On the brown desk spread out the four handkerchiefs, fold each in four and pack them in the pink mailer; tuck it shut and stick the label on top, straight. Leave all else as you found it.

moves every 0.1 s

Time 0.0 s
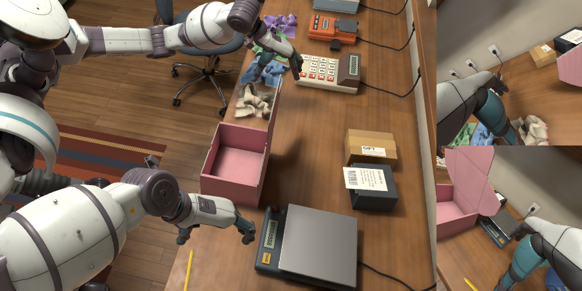C548 R494701360501600500599499510119t521486652i530630654m506630655e386620279 L546712511500600500400500491119t522514652i530370654m506370654e444718571

hold
R500498500 L500498500
R500494500e499499498 L500493500e501499496
R500488500e499496497 L500487500e500495492
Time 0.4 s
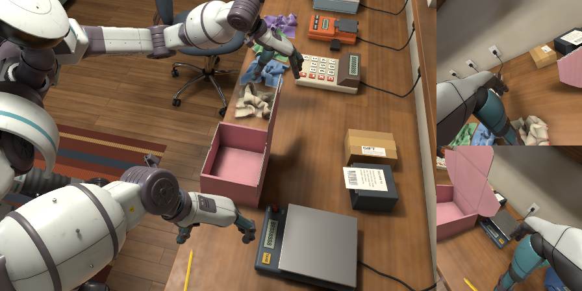C548 R494699360501600500599499511119t521486652i530630654m506630655e385620279 L546710512500600500400500491119t522514652i530370654m506370654e444718570

R499482500e500492496 L499482500e499489492
R499478500e499488497 L499477500e500485492
R500474500e498486497 L500474500e502483492
R500475500500500500500e499486498 L501474500e502482493
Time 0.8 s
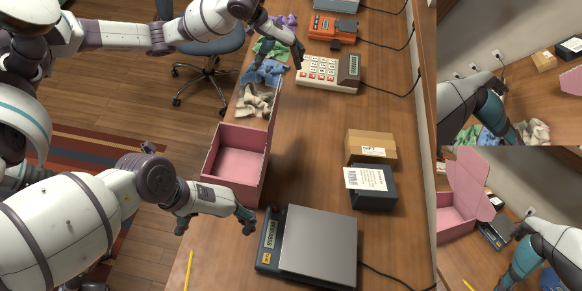C548 R493689360501600500599499510119t521486652i530630654m506630655e385615277 L546700512500600500400500491119t522514652i530370654m506370654e444712567

R501477500e499487497 L501477500e500482495
R501479500e500488497 L500480500e499483496
R500481500e500488498 L500481500500500499500e498483496
R500481500e500487498 L500480500e499482496
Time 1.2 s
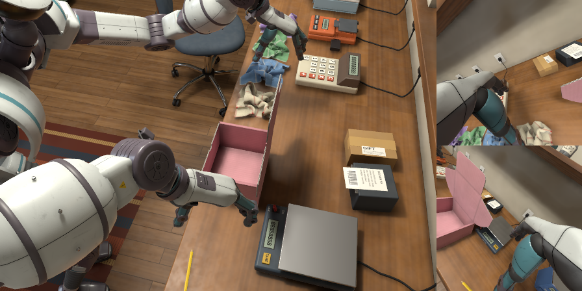C548 R494680360501600500599499511119t521486652i530630654m506630655e385610276 L546691511501600500400501491119t522514652i530370654m506370654e444704565

R500480500e500487498 L500480500e499482496
R500479500500500499500e500487498 L500478500e500481496
R500480500e500487498 L500479500e500481496
R500480500e501487498 L500480500e499481496
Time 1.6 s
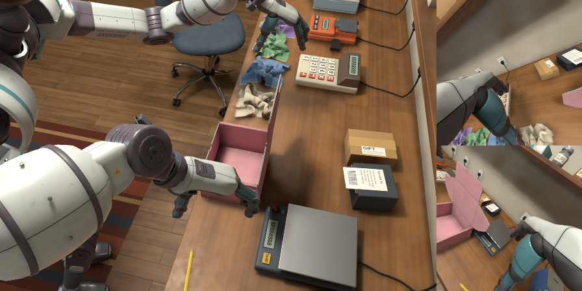C548 R494671360502600500599498510119t521486652i530630654m506630655e385604276 L546682512501600500400501491119t522514652i530370654m506370654e444696563

R500478500e501486498 L500479500e499480496
R500477500e501486498 L500477500e500479496
R500478500e501486498 L500478500e499480496
R500479500e502486498 L500479500e499480496
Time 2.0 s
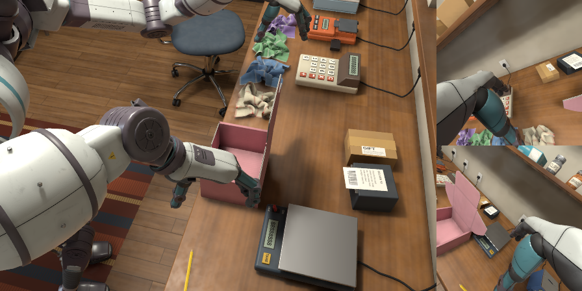C548 R494662360502600500599498510119t521486652i530630654m506630655e385598275 L546672512501600500400501491119t522514652i530370654m506370654e444688561

R500480500e502487498 L500480500e498480496
R500481500e502487498 L500481500e497480496
R500480500e502486498 L500480500e497480495
R500481500e502485498 L500481500e497480494
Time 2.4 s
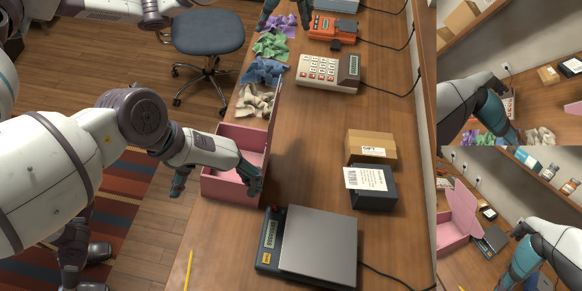C548 R494653360502600500599498510119t521486652i530630654m506630655e386592274 L547663512501600500400501491119t522514652i530370654m506370654e443679560

R500487500500500501500e503485499 L500488500e494483494
R500494500e504489499 L500495500500500501500e494490494
R501499500e503496499 L500501500e497498495
Re501501500 L500504500
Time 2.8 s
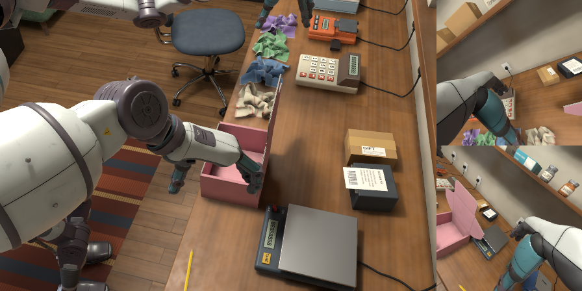C548 R494651360501600500599499510119t521486652i530630654m506630655e387588273 L546663511500600500400500491119t522514652i530370654m506370654e440675557

hold
R500497501500500500500 L500496500
hold
hold
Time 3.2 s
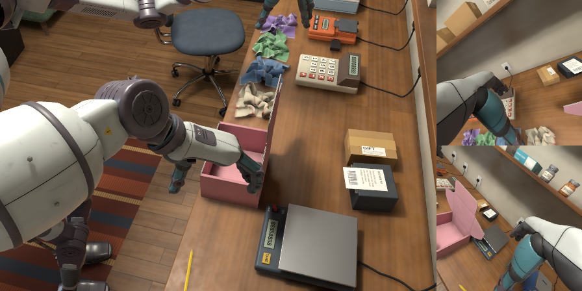C548 R494651360500600500599500510119t521486652i530630654m506630655e387588274 L546662512500600500400500491119t522514652i530370654m506370654e440675557

B500501499
B500503498
B500506497
B500508496
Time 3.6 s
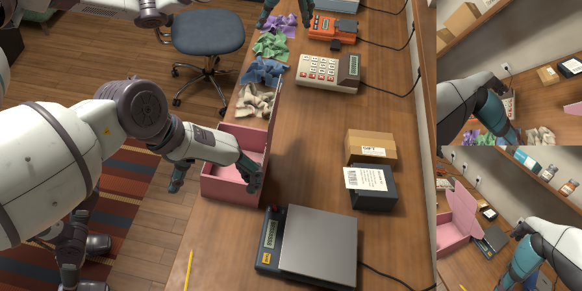C548 R493651360500600500600500510119t521486652i530630654m506630655e386588275 L547662512500600500400500492119t522514652i530370654m506370654e441675558

R499499501 B501511495
B501513494
B501515492
B500517491
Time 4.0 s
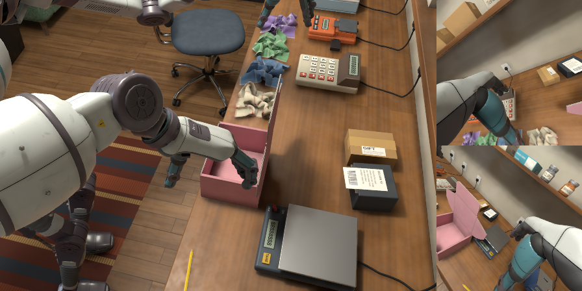C548 R491651363500600500600500508119t521486652i530630654m506630655e383588279 L548662513500600500400500494119t522514652i530370654m506370654e443675561

B501519490
B501521489
B501524488
B501526487
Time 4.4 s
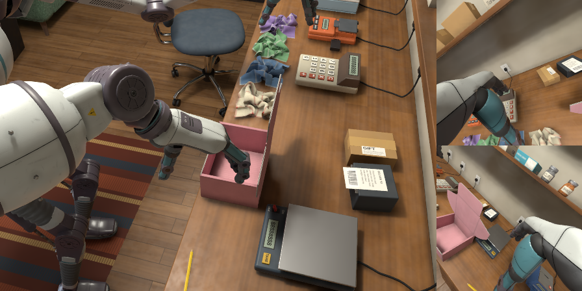C548 R488651368500600500600500504119t521486652i530630654m506630655e377588287 L550662516500600500400500497119t522514652i530370654m506370654e446675567

B501527486
B501529485
B502531485
B502532484
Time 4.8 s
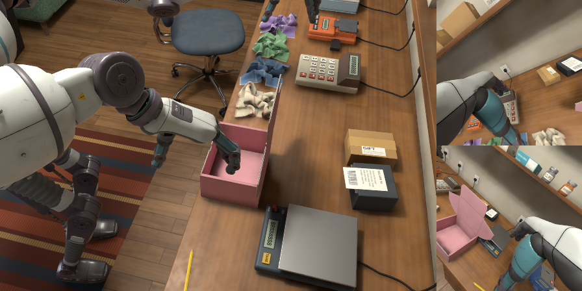C548 R484651374501600500600499500119t521486652i530630654m506630655e370588298 L552662520500600500400500501119t522514652i530370654m506370654e451675575

B502533483
B502535482
B502537481
B502538480
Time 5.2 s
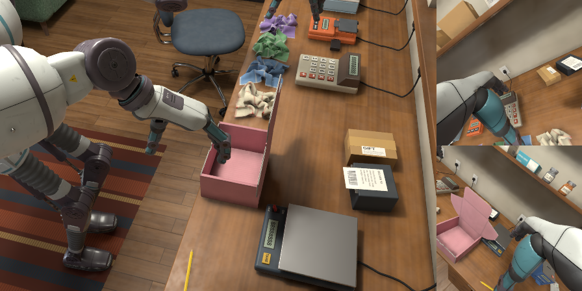C548 R480651382501600500600499495119t521486652i530630654m506630655e362588312 L556662523500600500400500507119t522514652i530370654m506370654e458675584

B502538480
B502539480
B502540480
B502541479
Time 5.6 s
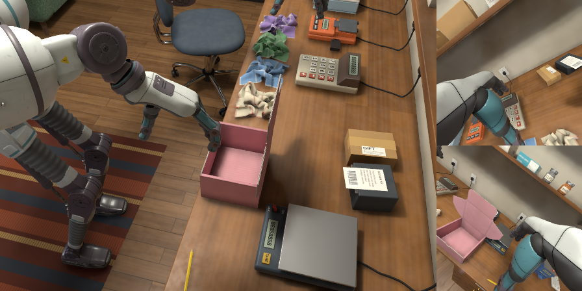C548 R476651391501600500599499489119t521486652i530630654m506630655e354588328 L560662528500600500401500513119t522514652i530370654m506370654e465675594

B502541479
B502541479
B502542479
B503542479
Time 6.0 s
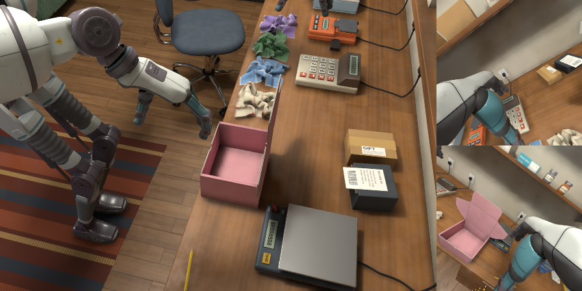C548 R472651401501600500598499483119t521486652i530630654m506630655e346588345 L564662532500600500402500519119t522514652i530370654m506370654e474675604

B503542478
B502541479
B502541479
B502540479
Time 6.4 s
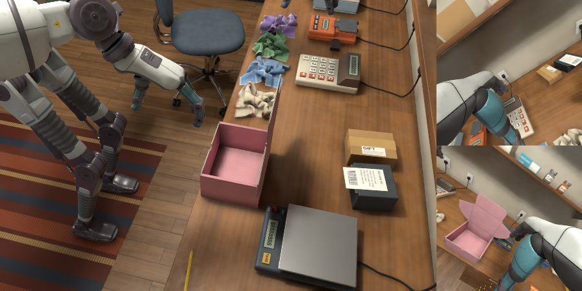C548 R468651411501600500597499476119t521486652i530630654m506630655e340588363 L569662536500600500403500525119t522514652i530370654m506370654e483675613

B502540479
B502539480
B502538481
B502537481
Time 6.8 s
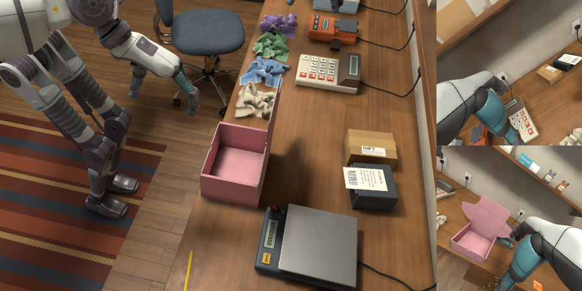C548 R466651420501600500596499471119t521486652i530630654m506630655e334588380 L574662539500600500405500530119t522514652i530370654m506370654e493675621

B502536482
B502535482
B502534483
B502532483
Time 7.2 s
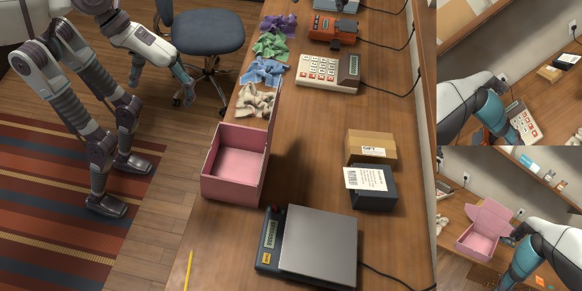C548 R464651429501600500594499466119t521486652i530630654m506630655e331588396 L578662542500600500406500535119t522514652i530370654m506370654e502675628

B501530484
B501528485
B501527487
B501525488
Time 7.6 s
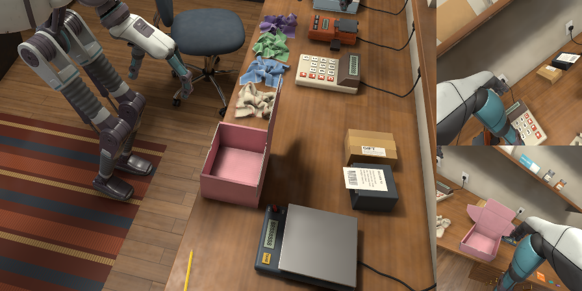C548 R463651435501600500592499462119t521486652i530630654m506630655e328588409 L581662544500600500408500539119t522514652i530370654m506370654e509675633

B501523488
B501521489
B501519490
B501517492
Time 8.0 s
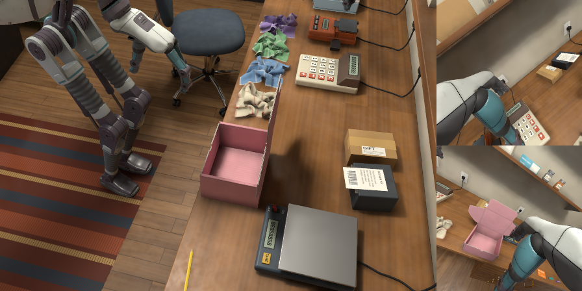C548 R462651441501600500591499459119t521486652i530630654m506630655e327588419 L584662545500600500409500542119t522514652i530370654m506370654e515675637

B501514493
B501512494
B500510495
B500508496
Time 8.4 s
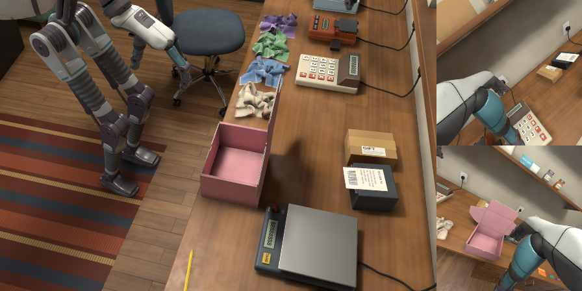C548 R462651443500600500590500457119t521486652i530630654m506630655e326588424 L586662546500600500410500544119t522514652i530370654m506370654e519675639

B500505497
hold
hold
hold
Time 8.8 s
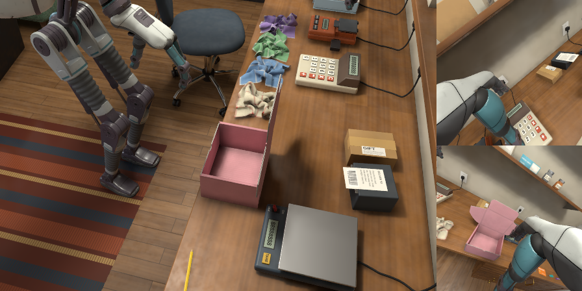C548 R462651444501600500590499457119t521486652i530630654m506630655e326588426 L586662546500600500410500544119t522514652i530370654m506370654e519675640

R502503502500499500500t500503501i500497501m500497500 L498503499500501500500t500497501i500503501m500503500
R505507507500497500500t500506501i500493501m500493500 L496506499500502500500t500494501i500507501m500507500
R510515513500494500500t500509501i500491501m500490500 L493512498500503500500t500491501i500509501m500510500
R515521517500492500500t500510500i500491500m500489500e521483497 L490517496500505500500t500490500i500509500m500511500
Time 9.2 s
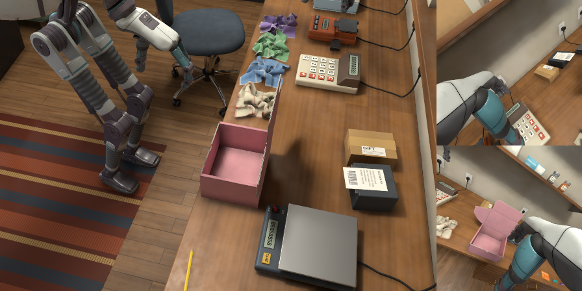C548 R465655447500600500593500463106t522495653i530620655m506621654e329586425 L584665545500600500412500547106t522505653i530380655m506379654e518677641

R518526520500490500500t500510500i500491500m500490500e530471499 L487523495500507500500t500490500i500509500m500510500
R520529523500489500500t500511500i500490500m500490500e535473498 L486524495500508500500t499490500i500510500m500510500
R520531525500489500500t500511500i500490500m500490500e539480497 L484526495500508500500t500489500i500510500m500510500
R521532525501488499500t500511500i500490500m500489500e541487496 L484526494500508501500t500489500i500510500m500511500
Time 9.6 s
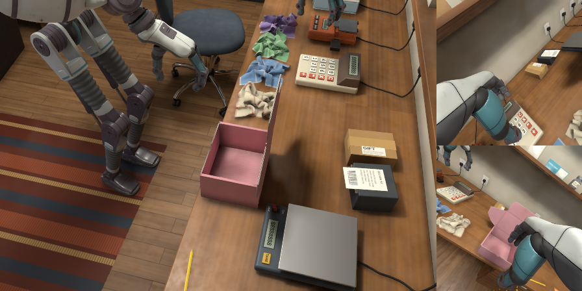C548 R473668457499600499597500477079t522508653i530607655m506608654e344575424 L577676543500600500418500557079t521492653i530392655m506392654e514683644

R521531525501488499500t500511500i500490500m500489500e543491496 L484526493500508501500t500489500i500510500m500511500
R521531525501488499500t500510500i500489500m500489500 L484525493499507500500t500490500i500511500m500511500
R521532526501488499500t500510500i500490500m500490500 L483527494499508500500t500490500i500510500m500510500
R522531526500488499500t500502500i500495500m500495500 L484526495500508500500t500493500i500505500m500505500
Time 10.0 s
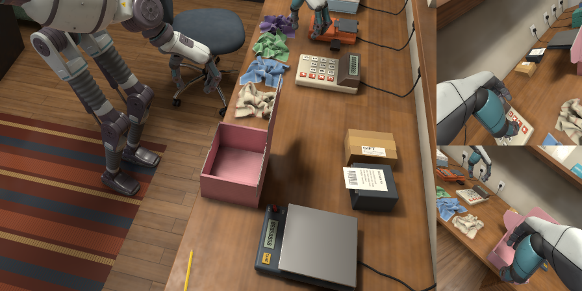C548 R482681468500600500600500495053t521521653i530594655m506594654e363572422 L570687540500600500425500566053t521479653i530406655m506406654e509689647

R522531525500488499500t500502500i500497500m500497500 L484526494500508500500t500498500i500503500m500503500
R521532525501488500500t500503500 L483527493500508501500t500502500m499500500
R521532525501488500500t500505499i500495499m500498499 L483526494500508501500t500497499i500505499m500503499
R521531525500488499500t499500500i500499500m500499500 L484525494500508500500t500499500i500501500m500501500
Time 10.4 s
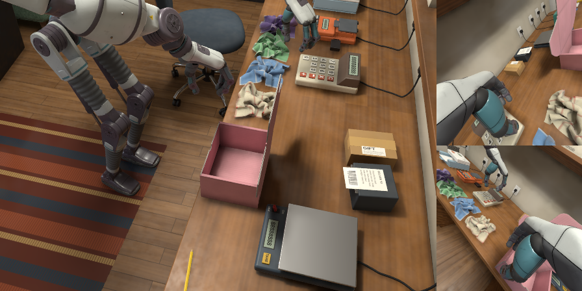C548 R491694478499600500599501513047t522524653i530591654m506592654e384574422 L563698538500600501433500574048t522477653i530409654m506408654e505694650

R521531525500488499500t500501500 L484526494499508500500t500498500i500501500
R521531525501488499500 L484526494499508500500i500498500
R522532525501488499500t500501500 L483527494500508500500i500499500
R521531524500488499500 L484526494500508500500
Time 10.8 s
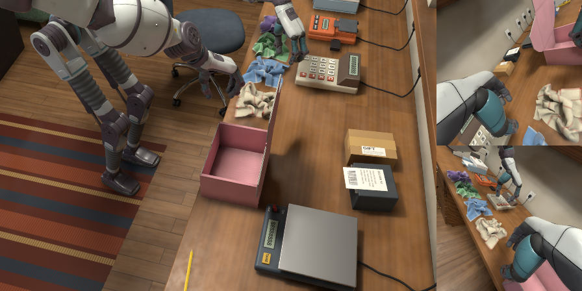C548 R501708489499600500595500530047t521524653i530592655m506592654e404581424 L556709535501600501442500582048t522476653i530408655m506408654e500698653

R519529522500489499500 L485524495500507501500
R517524520500490499500 L487520495500506501500
R513517514500493499500 L490515496500505500500
R508511508500496500500 L494509498499503500500
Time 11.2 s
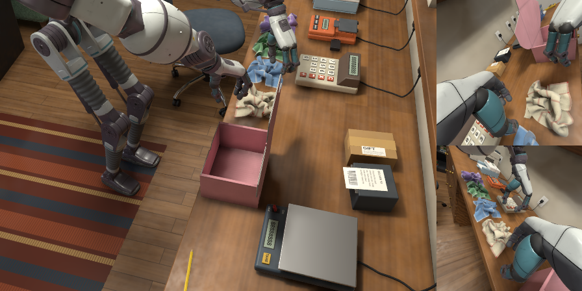C548 R507717496500600499591500542047t521524653i530592655m506592654e418587428 L551717533500600501449500586048t522476653i530408655m506408654e496701654

R503505504501498500500
L499501500
hold
hold
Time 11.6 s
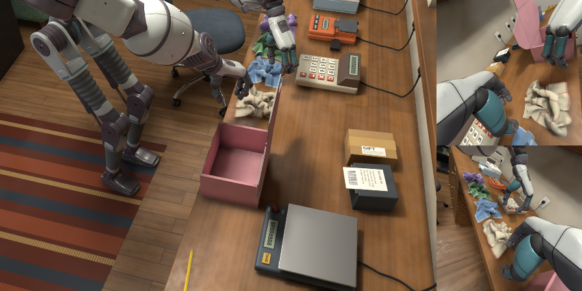C548 R508717497500600500590500543047t521524653i530592655m506592654e420588429 L551717533500600500450500586048t522476653i530408655m506408654e496701655

R502503501t500501500i500498500m500499500 L499502499t500499500i500502500m500501500
R506505503t500502500i500497500 L498505497t500498500
R510510506t501507499i500494499m500498499 L497511494t500491499i500506499m500503499
R514515509t500501500i500499500m500499500 L496515492t500499500i500501500m500501500
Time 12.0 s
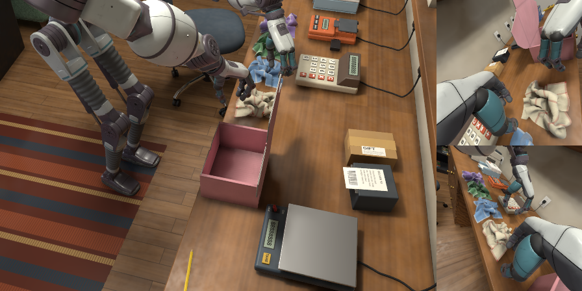C548 R511720499500600500591500543040t522528653i530587654m506590654e423590429 L550720532500600500450500586040t522471653i530412654m506410654e495702654

R516521510i500502500 L494521491
R516524510 L494524492
R514525508 L495526493
R510526507 L496526495
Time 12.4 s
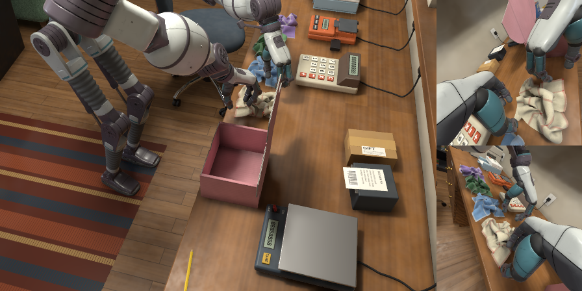C548 R517731502499600500590500543044t521526653i530590655m506590654e431600432 L547730528500600500450500586044t521474653i530410655m506409654e492706652

R508525505 L496526496
R505524503 L497523497
R503517502499500499500 L499517498
R501511501 L500511500
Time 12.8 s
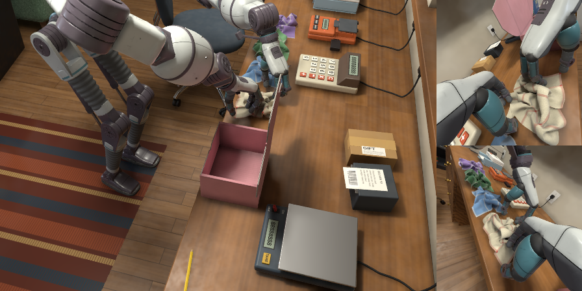C548 R519739504500600500591500542044t521526653i530590655m506590654e434609432 L547739527500600500450500586044t521474653i530410655m506409654e488709652

L500505500
R500501500
hold
hold
hold
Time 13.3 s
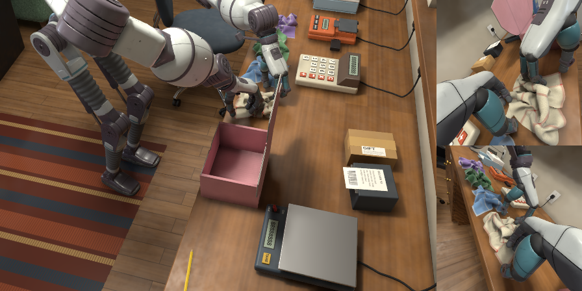C548 R519740504500600499591500542044t521526653i530590655m506590654e434611432 L546740527500600500450500586044t521474653i530410655m506409654e488709652

hold
R500501500 L500501501
R500502500 L500502501
R500503500 L500503500
R500503500 L500503500
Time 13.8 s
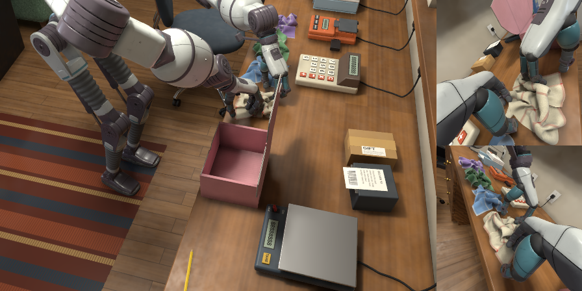C548 R519741504500600499591500542044t521526653i530590655m506590654e434612432 L546741527500600500450500586044t521474653i530410655m506409654e487709652

R500503500 L500503500
R500503500 L500503500
R500503500 L500503500
R500503500 L500503500
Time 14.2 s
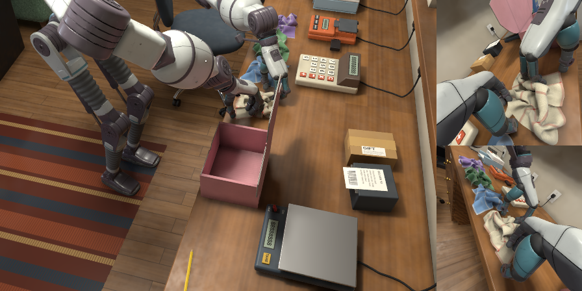C548 R519742504500600499591500542044t521526653i530590655m506590654e434613432 L546742527500600500450500586044t521474653i530410655m506409654e487709652

R500503500 L500503500
L500503500
R499503500 L500503500
L500502500
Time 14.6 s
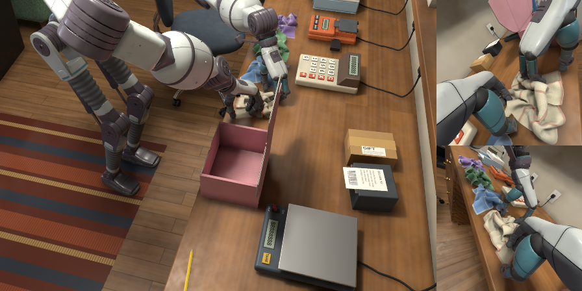C548 R519742504501600499591500542043t521526653i530590655m506590654e433614432 L546743528500600500450500586044t521474653i530410655m506409654e487710652

L500502500
hold
Ri501501500 Li500499500
Rm500501501
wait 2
L501502499i501499500
hold
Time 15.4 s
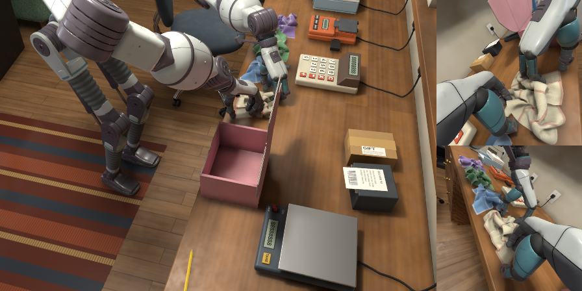C548 R519742504501600499591499542044t521526653i530590654m506590654e433614432 L546743528500600500450500586044t522475653i530410654m506409654e487710652

Rt500501500i500499500m500499501 L500503500t500498500i500501500m500501500
Rt500503500m500500501 Lt500495500i500502500
Rt501511498i499493499m500497499 Lt501484497i500510498m500505499
Rt500501500i500498500m500498500 Lt502474494i500517497m500508498
Rt500505499i500496499m500497499 L501502499t503470491i499519495m500511497
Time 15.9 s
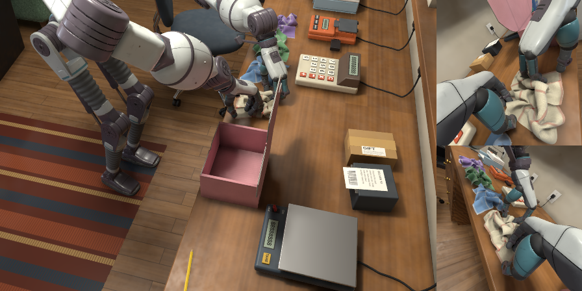C548 R519742504501600499591499542034t522533652i530586654m506588653e433614432 L546744528500600500450500586022t522460651i530420653m506415653e487710652

R500502499t501515497i500490498m500494499 Lt502481494m500509498
Rt502528492i499482496m500490498 L500501500t500497500i500504500m500505500
Rt502524492i500485496m500491498 L500501500t499505503i500499501m500501501
Rt498484504i500509502m500504502 L500502500t499510504i500497502m500499502
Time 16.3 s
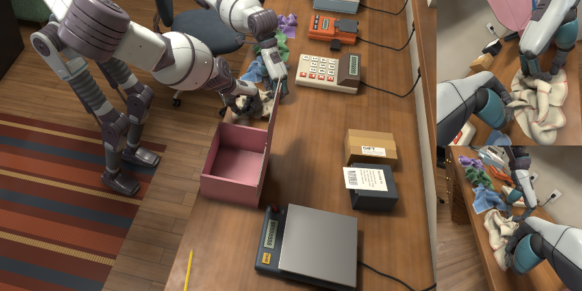C548 R519743504500600499591500542000t523555646i529571651m506578652e433614432 L546744527500600500450500586003t523449648i529428652m506423652e486710652

R500502500t498476507i500514504m500508503 L500503500t499509504
R500500500i500512503 L500500500i500496502
Rt500491502i500506502m500506503 Li500498502m500500501
Rt500494501i500505501 Lt499502501i500500501
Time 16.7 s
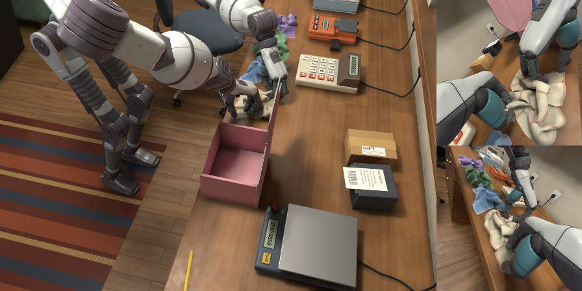C548 R519742504500600499591500542031t521532653i530584654m506584654e433614432 L546744527500600500450500586012t522456652i529425653m506422654e486710652

Rt500497500m500504502 Lm500502500
Rt500499500m500504502 Lt500499500i500501500m500502500
Rt500501500 Lt500501500
hold
Rt500502500i501500500m499502501
Rt500504500i500495500m500497500 Lt500496499i500503499m500502499
